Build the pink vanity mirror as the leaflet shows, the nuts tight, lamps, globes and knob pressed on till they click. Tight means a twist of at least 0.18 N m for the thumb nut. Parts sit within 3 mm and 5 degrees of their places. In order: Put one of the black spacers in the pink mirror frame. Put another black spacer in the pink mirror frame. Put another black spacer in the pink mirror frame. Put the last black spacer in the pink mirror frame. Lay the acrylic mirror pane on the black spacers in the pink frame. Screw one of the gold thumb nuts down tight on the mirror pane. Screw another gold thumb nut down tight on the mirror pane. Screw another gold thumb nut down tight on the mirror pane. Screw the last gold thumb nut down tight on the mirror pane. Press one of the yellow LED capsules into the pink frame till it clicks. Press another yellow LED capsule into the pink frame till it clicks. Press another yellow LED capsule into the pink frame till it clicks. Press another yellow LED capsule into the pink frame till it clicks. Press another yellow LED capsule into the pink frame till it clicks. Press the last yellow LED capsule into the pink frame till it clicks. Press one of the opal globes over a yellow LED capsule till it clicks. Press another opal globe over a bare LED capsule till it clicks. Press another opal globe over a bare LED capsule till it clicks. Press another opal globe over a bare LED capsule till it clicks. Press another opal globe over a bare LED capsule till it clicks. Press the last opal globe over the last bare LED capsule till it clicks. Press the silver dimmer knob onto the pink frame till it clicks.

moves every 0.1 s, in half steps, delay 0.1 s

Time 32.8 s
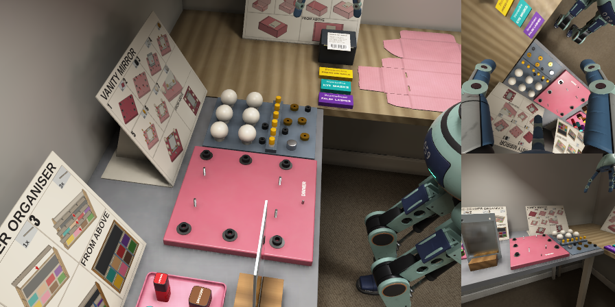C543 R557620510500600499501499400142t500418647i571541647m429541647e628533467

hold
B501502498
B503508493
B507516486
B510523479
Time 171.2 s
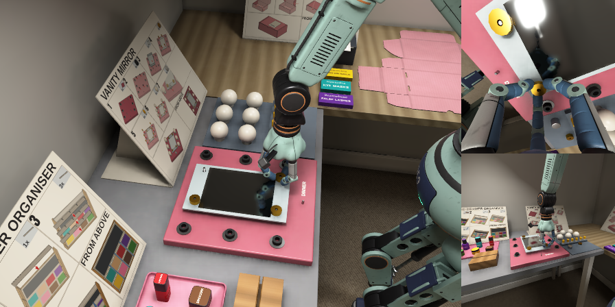C543 R530696438500600500468500595018t500484646i515509646m484508646e573557437

R498504499500610500500i479489487m522488487
R498502499500610500500i480487487m524490486
R500502500499610502500i481485487m525492486
R499504502499610502500t500511495i485488491m519493491
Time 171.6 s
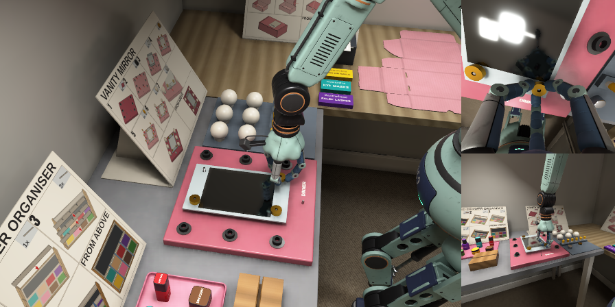C543 R530696438500600500548500588018t500485646i513512646m483505646e572557437

R499502502500610500500t500504498i494496497m506497497
R499502502498594499500t500499500i500501500m499500500
R500504500500518500500t500497500i502503500m497501500
R500502500500434500500t500495500i503503500m495502500
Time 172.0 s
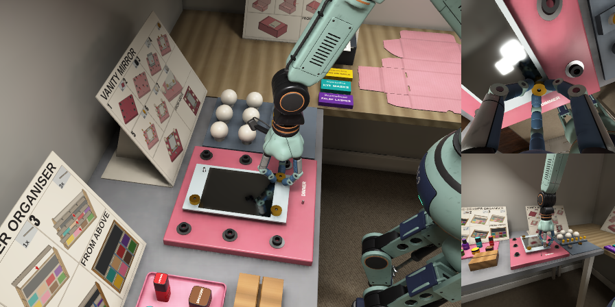C543 R530696439500600500596500528020t500483646i515512646m482507646e572557437

R500502500500396500500t500493500i506502500m496505500
R500500500500390500500i507500500m497507500
R500500500500390500500i506499500m498507500
R500500500500390500500i503498500m500504500
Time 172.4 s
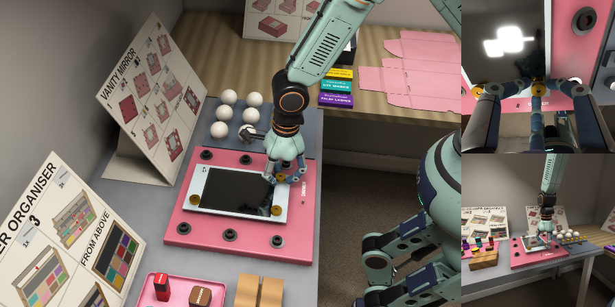C543 R530696438500600500561500579032t500477646i519515646m478510646e572558437

R500500500502390501500i500498500m501500500
R500500500502390501500
R500500500501390498500
R502500501501390498500
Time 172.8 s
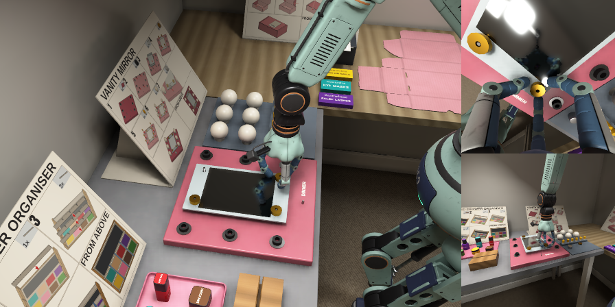C543 R530696438499600500482500598034t500476646i522513646m478513646e572557437

R502500501500390500500
R500500500500388500500
R500500500500390500500
R500500500501390498500
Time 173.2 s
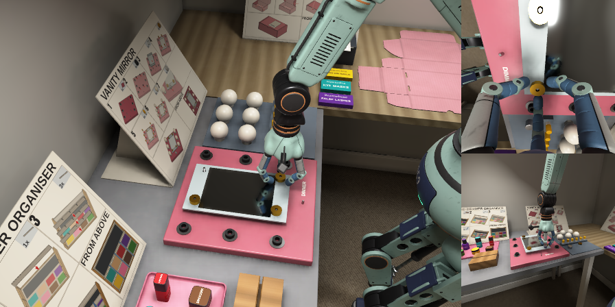C543 R530696439500600500415500553033t500476646i521512646m479512646e573557437

R500500500501392498500
R500500500500390500500
R500500500500390500500
R500500500500392500500
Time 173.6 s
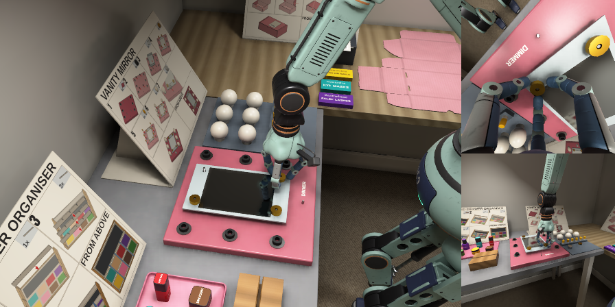C543 R530696439500600500404500472033t500476646i521512646m479512646e573557437

R500500500500390500500
R502500501502390501500
R502500501502390501500
R501500498501390498500t500504500i497498500m503498500
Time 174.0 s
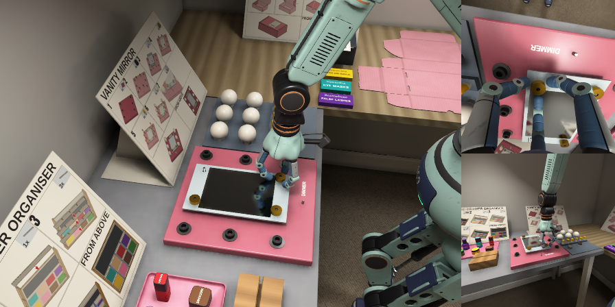C543 R530696439500600500456500410033t500476646i521512646m479512646e573557437

R498500499501390498500
R500500500500398500500t500504500i496498500m503498500
R502500501500438500500t500504500i496498500m504498500
R500500500502476501500t500504500i496498500
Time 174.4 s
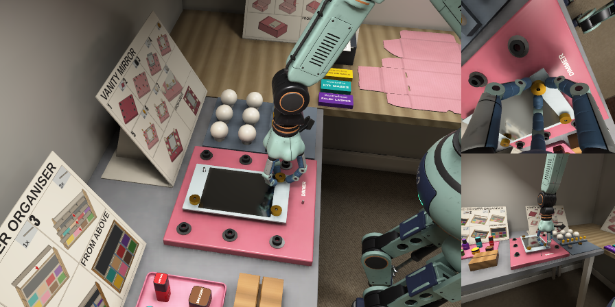C543 R530696439500600500534500406027t500479646i518511646m481511646e572557437

Rt500504500i496498500m504498500
Rt500499500i501500500m501499500
R500502500500510500500t500506497i492495496m507496496
R500502500498548499500t500512494i484491491m515491492
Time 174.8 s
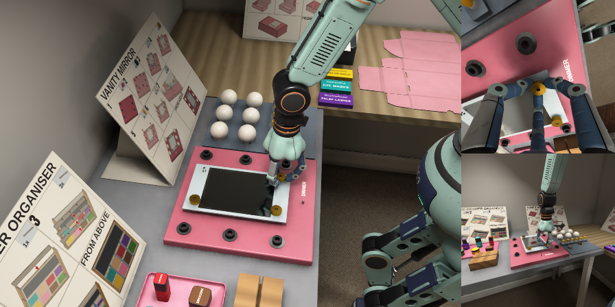C543 R530696439500600500544500410022t500481647i517510647m483510647e573557437

R500500500497588501500t500515493i481489489m517490490
R500500500500604500500t500513494i484492491m514491492
R500500500500608500500t500514493i482491490m515490491
R500500500500610500500t500515492i481489488m517488489
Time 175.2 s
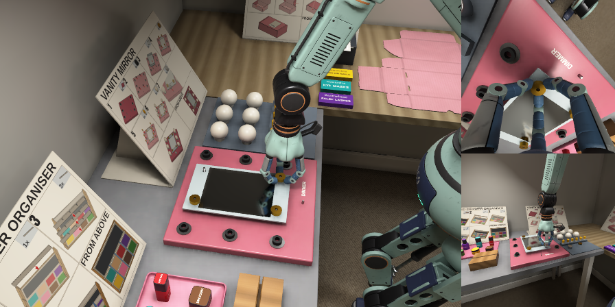C543 R530696439500600500491500400019t500482646i515509646m485509646e572558437

R500500500500612500500t500516492i480489488m518488489
R500500500500610500500
R500500500499610502500i481488488
R501500498499610502500
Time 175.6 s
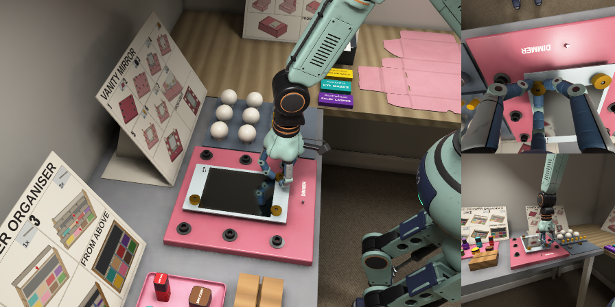C543 R530696439500600500420500440019t500483646i515509646m485509646e572558437

R501500498499612502500
R500500500498612499500
R500500500498612499500
R501500498499610502500m518487488
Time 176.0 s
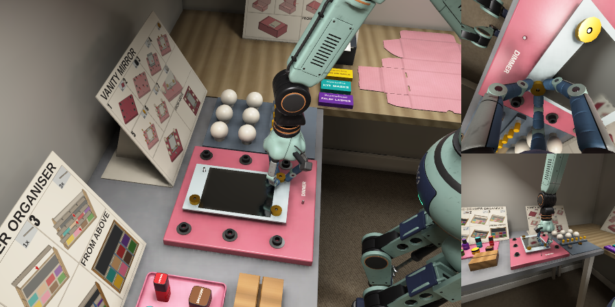C543 R530696439500600500402500518019t500483646i515509646m485509646e572558437

R501500498499608502500
R501500498500612500500
R498500499500610500500
R499500497499610502500
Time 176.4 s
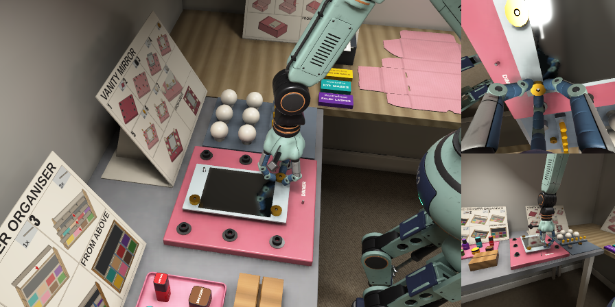C543 R530696439500600500447500585019t500483646i515509646m485509646e572558437

R501500498499610502500
R500500500500612500500
R498500499500610500500
R498500499500610500500m517486488
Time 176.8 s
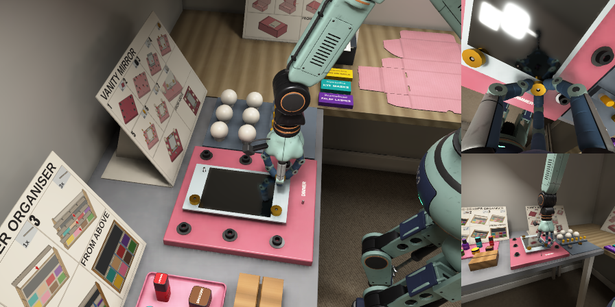C543 R530696439500600500528500596019t500483646i515509646m485510646e572558437

R498500499500610500500t500512495i486490492m513489492
R498500499500610500500t500504499i495497498m505496498
R498500499502596501500t500499500i501501500m499501500
R500500500502520501500t500497500i502502500m498502500
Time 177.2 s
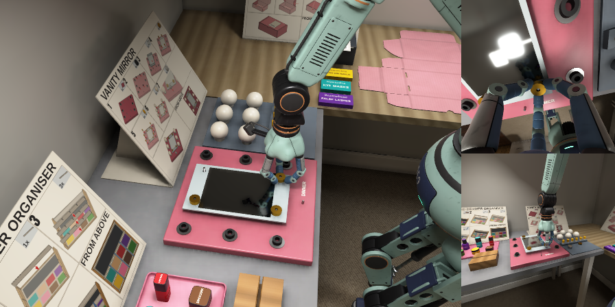C543 R530696439500600499589500545020t500483646i515509646m485510646e572558437

R500500500500436500500t500496500i503502500m497502500
R500500500500396500500
R500500500500390500500t500498500m498501500
R500500500500390500500
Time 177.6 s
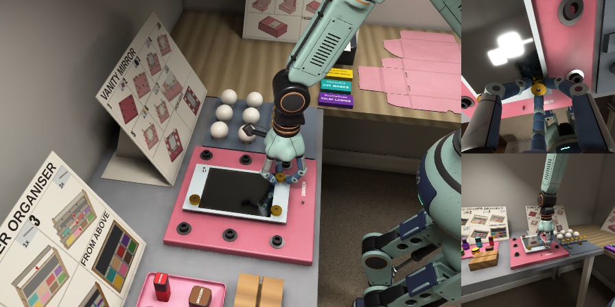C543 R530696438500600500575500566027t500479646i518511646m482512646e572557437

R500500500500390500500
R500500500500390500500t500499500i501500500m499500500
R500500500500390500500t500498500m498500500
R500500500501390498500i502501500
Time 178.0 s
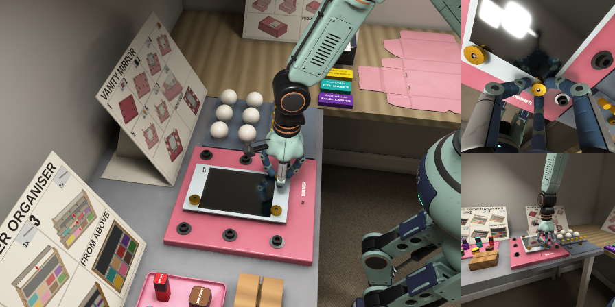C543 R530696438500600500502500600029t500478646i519512646m481512646e573557437

R500500500503388499500
R500500500500390500500
R500500500500390500500
R500500500500392500500
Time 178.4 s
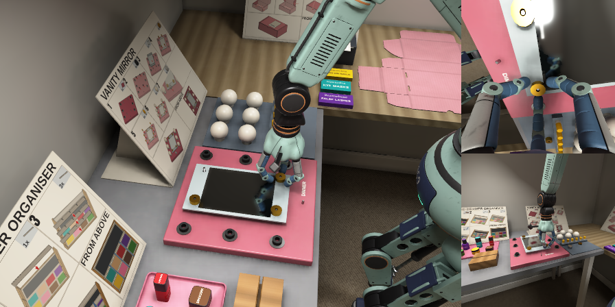C543 R530696438500600500427500568032t500476646i521512646m479512646e573557437

R500500500500390500500
R500500500500388500500
R500500500501388498500
R500500500503390499500
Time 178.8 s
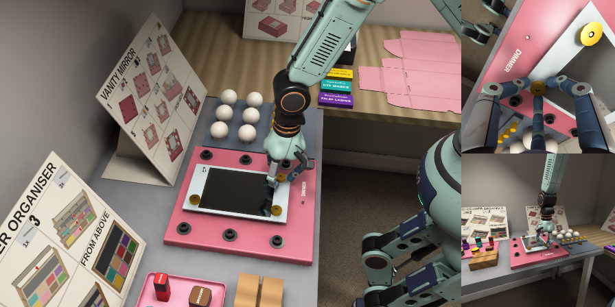C543 R530696438500600500400500492032t500476646i521512646m479512646e573557437

R500500500502388501500
R500500500500390500500
R500500500500390500500
R500500500500390500500
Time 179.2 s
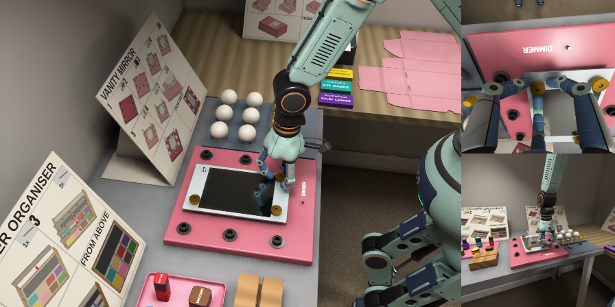C543 R530696438500600500439500421032t500476646i521512646m479512646e573557437

R500500500501390498500t500504500i497498500m503498500
R500500500503388499500
R500500500502398501500i497498500
R500500500500438500500t500504500i496498500m503498500
